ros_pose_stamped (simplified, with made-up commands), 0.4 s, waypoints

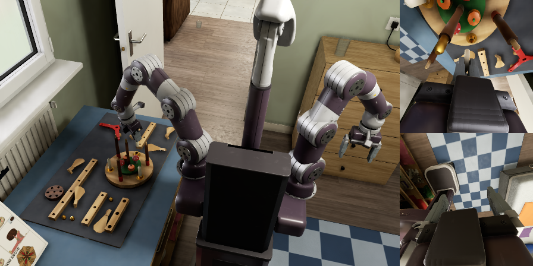R 230 -376 308, 0 0 -100, 0 -100 0, 94. L 278 520 151, 21 -15 -97, 56 83 -1, 12. Base. Camera -796 49 1166, 75 13 -65, 21 -98 5
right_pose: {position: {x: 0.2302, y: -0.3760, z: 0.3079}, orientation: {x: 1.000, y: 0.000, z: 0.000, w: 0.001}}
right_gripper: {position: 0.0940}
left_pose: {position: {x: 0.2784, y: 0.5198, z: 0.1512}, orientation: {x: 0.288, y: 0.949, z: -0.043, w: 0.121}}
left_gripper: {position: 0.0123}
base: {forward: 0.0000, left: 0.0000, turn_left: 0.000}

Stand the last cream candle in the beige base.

right_pose: {position: {x: 0.2301, y: -0.3763, z: 0.3077}, orientation: {x: 1.000, y: 0.000, z: 0.000, w: 0.001}}
left_pose: {position: {x: 0.2825, y: 0.5285, z: 0.1104}, orientation: {x: 0.287, y: 0.949, z: -0.037, w: 0.123}}
left_gripper: {position: 0.0002}
base: {forward: -0.0002, left: 0.0000, turn_left: 0.000}
